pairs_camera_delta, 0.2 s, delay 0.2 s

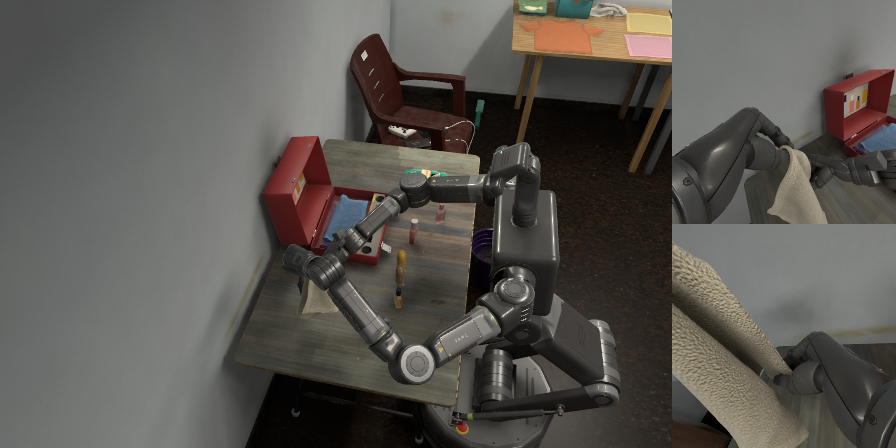R -88 223 1714, -18 96 -20, -97 -14 20, 0, tips 15 38 126, 21 52 126, 4 53 128, -13 47 122, -27 49 110. L -92 101 1556, 9 21 97, 88 43 -17, 0, tips 15 -40 125, 21 -51 126, 8 -51 126, -13 -47 122, -28 -49 109. Base. Camera 2257, -4 -71 -71

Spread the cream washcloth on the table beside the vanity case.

R: position x=+0 y=+0 z=+0 thumb thumb_x=+7 thumb_y=+47 thumb_z=-29 index index_x=-1 index_y=-25 index_z=-13 middle middle_x=+2 middle_y=-18 middle_z=-11 ring ring_x=+0 ring_y=+0 ring_z=+0 little little_x=+0 little_y=+1 little_z=+0 | L: position x=+0 y=+0 z=+0 rotation rx=+0.0 ry=+0.0 rz=+0.0 grip=+1 thumb thumb_x=+6 thumb_y=-46 thumb_z=-28 index index_x=-3 index_y=+27 index_z=-14 middle middle_x=-4 middle_y=+12 middle_z=-7 ring ring_x=+0 ring_y=+0 ring_z=+0
